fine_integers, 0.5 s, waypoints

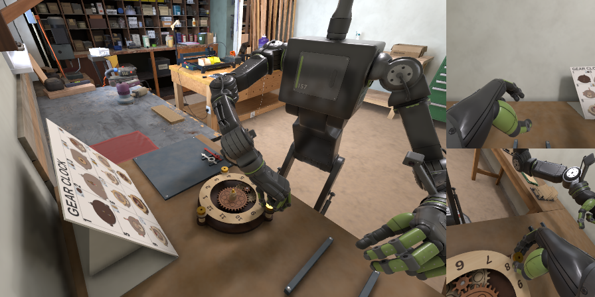R 486 86 909, 0 0 -100, -44 90 0, 17, tips 14 29 124, 24 60 125, 6 62 125, -10 40 60, -21 39 55. L 566 308 1029, 60 -56 -58, -78 -24 -58, 50, tips 15 -15 124, 23 -79 126, 6 -79 125, -10 -41 66, -21 -39 59. Base. Camera 886 252 1362, -63 -55 -54, -67 74 2
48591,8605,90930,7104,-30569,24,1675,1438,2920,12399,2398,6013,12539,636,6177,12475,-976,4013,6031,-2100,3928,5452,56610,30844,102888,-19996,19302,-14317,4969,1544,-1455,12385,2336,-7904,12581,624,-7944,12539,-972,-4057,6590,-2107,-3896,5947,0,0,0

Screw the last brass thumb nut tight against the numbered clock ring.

48467,8559,90871,-4213,-31065,72,199,1668,4471,11991,2242,5149,12240,601,5505,12200,-971,4148,5666,-2109,4029,5215,56619,30794,102892,-19992,19308,-14292,4970,1549,-1453,12386,2335,-7899,12528,620,-7908,12525,-978,-4068,6637,-2083,-3900,5958,5,0,1
